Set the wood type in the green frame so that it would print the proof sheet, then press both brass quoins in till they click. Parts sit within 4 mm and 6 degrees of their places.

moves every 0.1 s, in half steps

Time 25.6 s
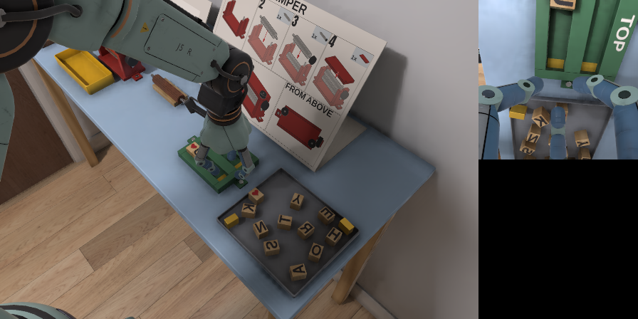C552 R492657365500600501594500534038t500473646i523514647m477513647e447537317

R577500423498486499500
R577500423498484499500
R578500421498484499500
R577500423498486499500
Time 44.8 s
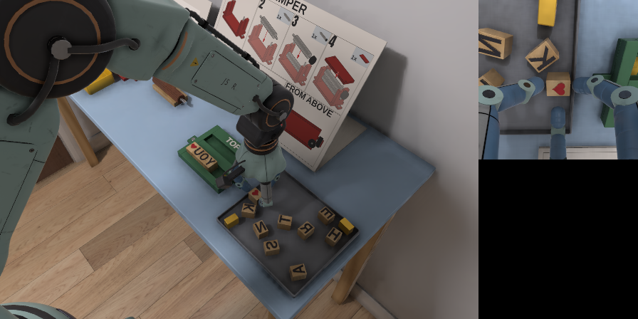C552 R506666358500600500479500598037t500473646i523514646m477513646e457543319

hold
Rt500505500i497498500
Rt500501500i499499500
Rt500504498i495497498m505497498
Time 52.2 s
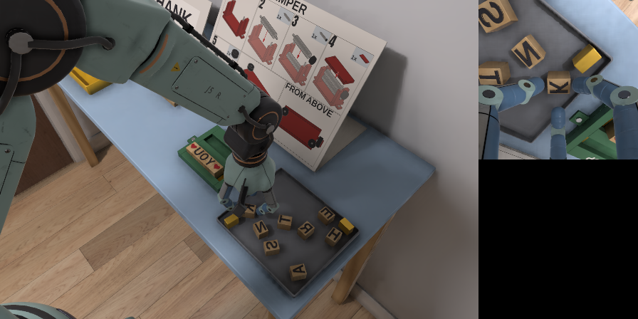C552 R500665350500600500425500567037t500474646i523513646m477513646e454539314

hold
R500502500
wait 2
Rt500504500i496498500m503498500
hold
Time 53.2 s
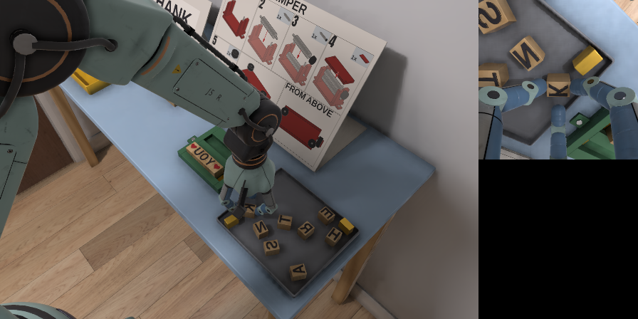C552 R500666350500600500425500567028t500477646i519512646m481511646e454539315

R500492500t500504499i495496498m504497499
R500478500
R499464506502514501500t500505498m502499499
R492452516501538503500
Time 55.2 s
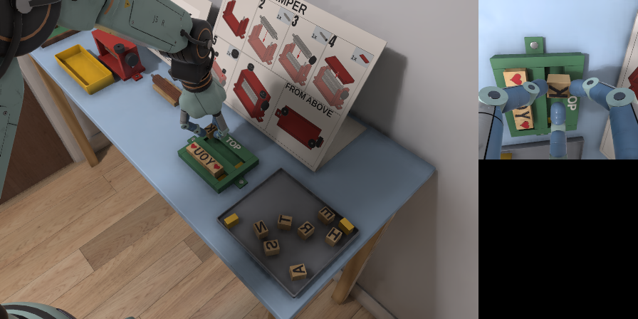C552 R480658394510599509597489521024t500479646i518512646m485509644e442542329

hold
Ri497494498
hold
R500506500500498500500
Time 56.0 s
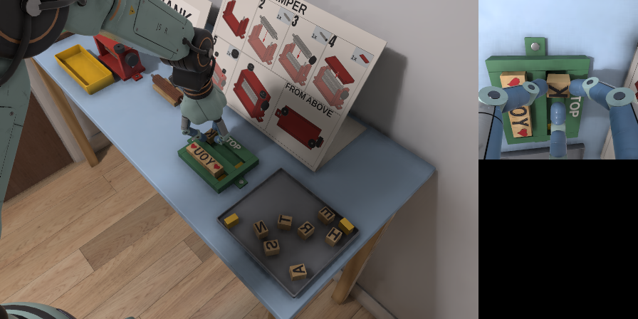C552 R480662394509599510596489524024t500478646i518512646m485509644e443543330

R497506498
R498504499497500505500
R503506502491500511500
R504510505488500512500
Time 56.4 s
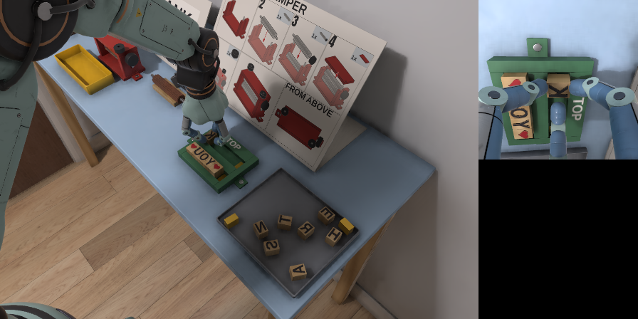C552 R480664394504600506597494524024t500478646i518512646m485509644e445545332

R504512505488500512500
R501508505492500509500
R499502506
hold
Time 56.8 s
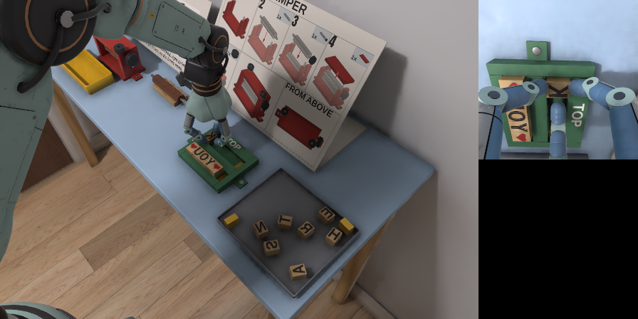C552 R480665395499600501597501524024t500478646i518512646m485509644e447549335

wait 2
Rt500502499i499497499
Rt500501500i499500500
Rt500498500i502501500m498501500
Rt500496500i503502500m496502500
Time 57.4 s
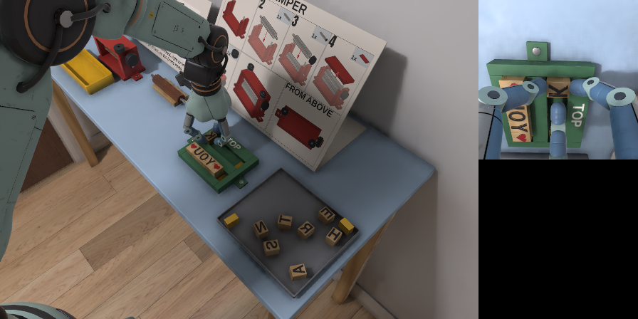C552 R480665395499600501597500524026t500477646i519512646m485509644e447549335

hold
Ri502501500m497502501
Ri502500500m497502501
Rm496502501
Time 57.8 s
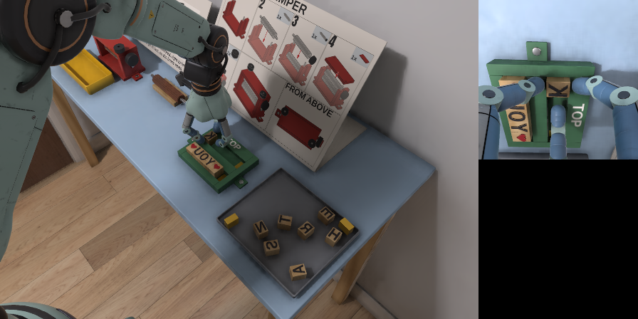C552 R480665395499600501597500524034t500474646i522514646m480511645e447549335

R500492500t500499500m496502501
R500476500500502500500
R505466484500520500500m498501501
R517462457500548500500
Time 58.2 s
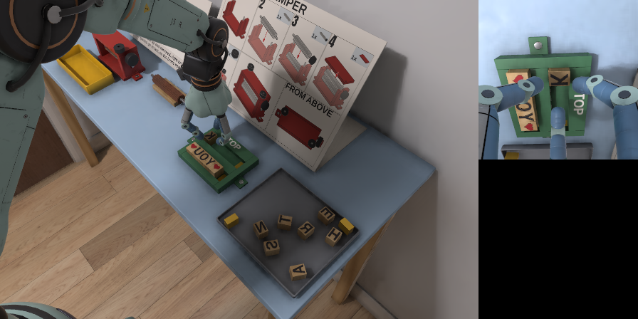C552 R481660392500600501599500513037t500473646i523513646m477513646e446546332

R529470433500566500500
R534484417499574502500
R536496410497578501500
R536500410497578501500
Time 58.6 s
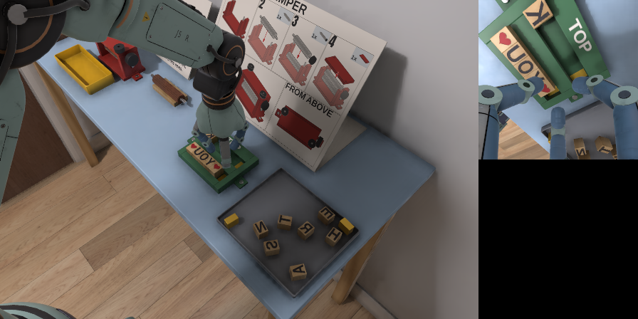C552 R488657374500600501591501458038t500473646i523513646m477513646e447539322

R536500410498576499500
R536500410498576499500
R536500410498576499500
R536500410497578501500
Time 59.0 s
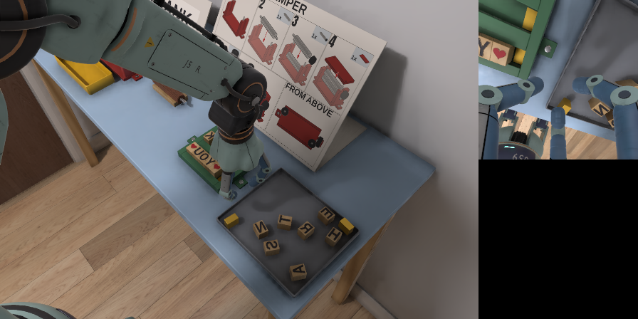C552 R496657354500600501553501415038t500473646i523513646m477513646e448535313

R536500414497574501500
R535500416497572501500
R528502431498560499500
R517508452498540499500
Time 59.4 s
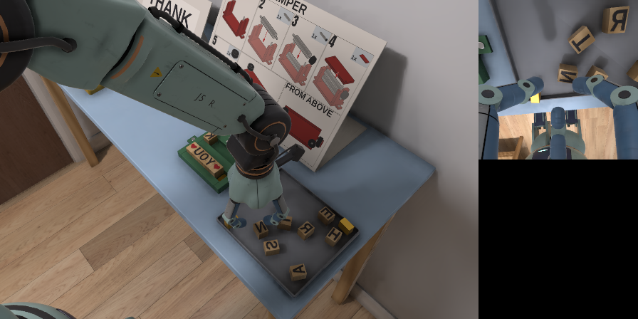C552 R503657338500600500506500400038t500473646i523513646m477513646e450533307

R510508476500522500500
R505504491500510500500
R501500498
hold
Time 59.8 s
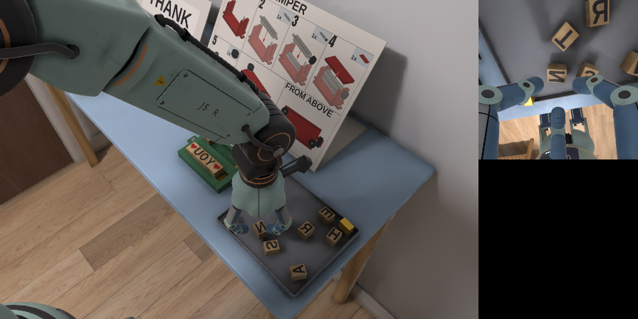C552 R504658336500600500499500400038t500473646i523513646m477513646e450534306

hold
R501512503
R502526504500502500500
R503532502
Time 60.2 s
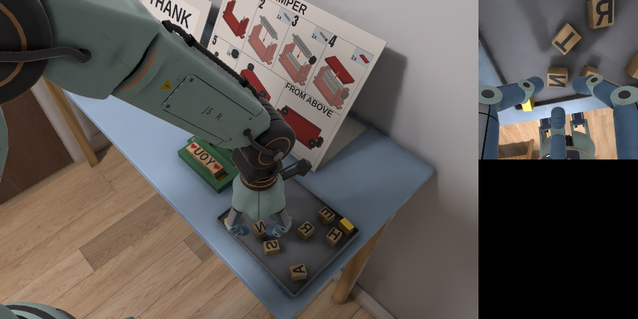C552 R504661336500600500498500400038t500473646i523513646m477513646e452535307

R502528501
R500522500
R498518499
hold
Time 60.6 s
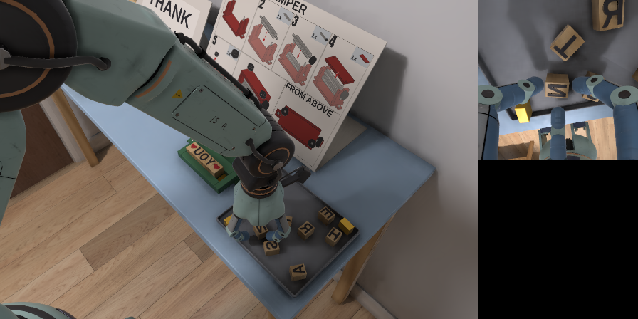C552 R504666336500600500498500400038t500473646i523513646m477513646e455537309

hold
hold
hold
R502484501
R502468501
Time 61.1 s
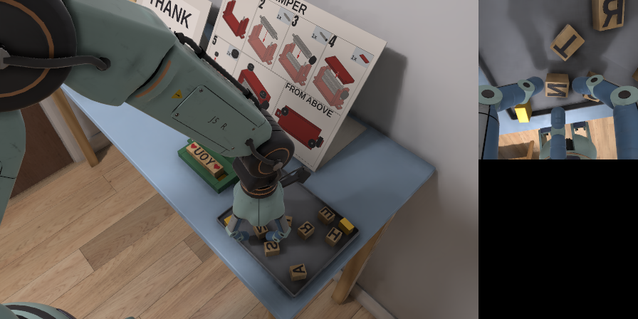C552 R504665336500600500498500400038t500473646i523513646m477513646e454537308

R500462500
R498466499
R500480500
hold
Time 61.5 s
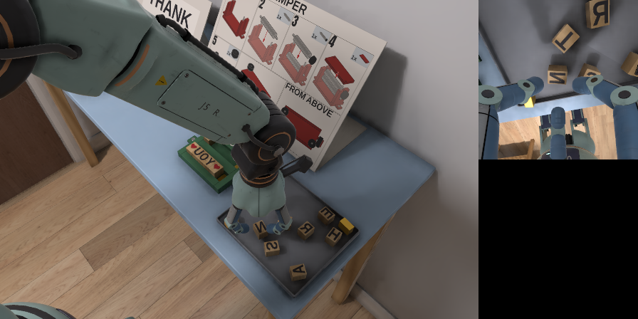C552 R504658336500600500498500400038t500473646i523513646m477513646e451534306

hold
R500500500
R500500500
R500512500
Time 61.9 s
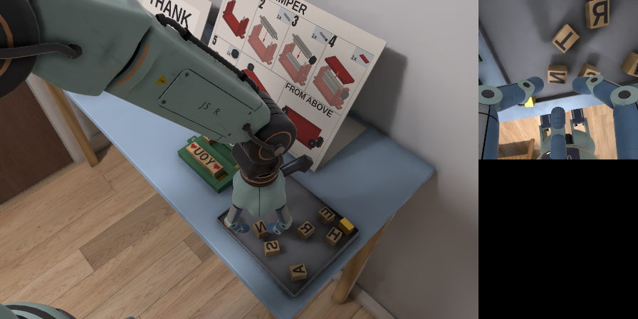C552 R504658336500600500498500400038t500473646i523513646m477513646e451534306

R502524501500498500500
R500530500
R500530500
R500524500
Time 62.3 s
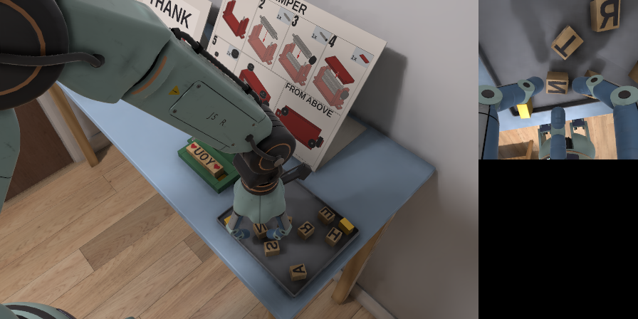C552 R504664336500600500499500400038t500473646i523513646m477513646e454536308

R500518500
hold
hold
hold
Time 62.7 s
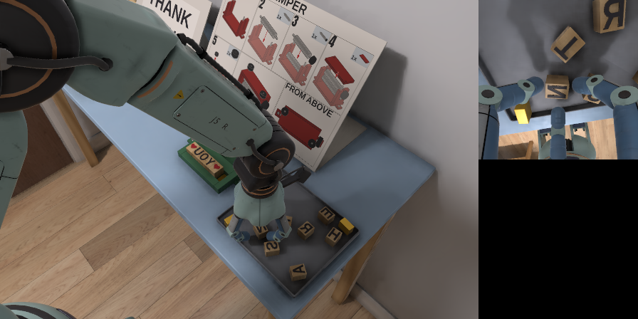C552 R504666336500600500499500400038t500473646i523513646m477513646e455537309

R500484500
R500468500
R500462500
R500466500
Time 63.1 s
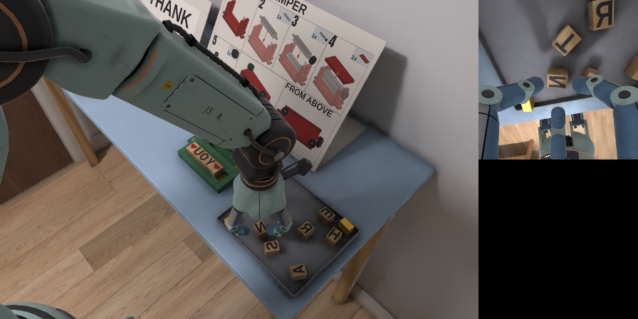C552 R504659336500600500499500400038t500473646i523513646m477513646e452535307

R500478500
hold
hold
hold
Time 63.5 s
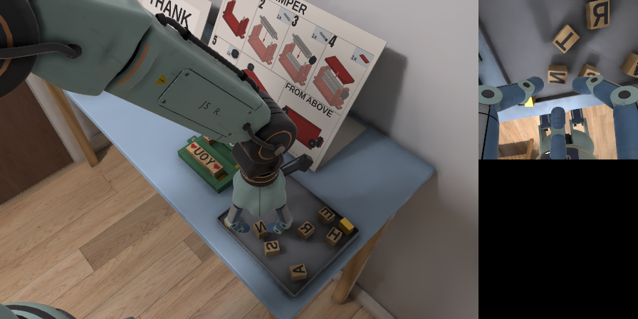C552 R504658336500600500499500400038t500473646i523513646m477513646e451534306

R500514500
R500526500
R500530500
R500528500
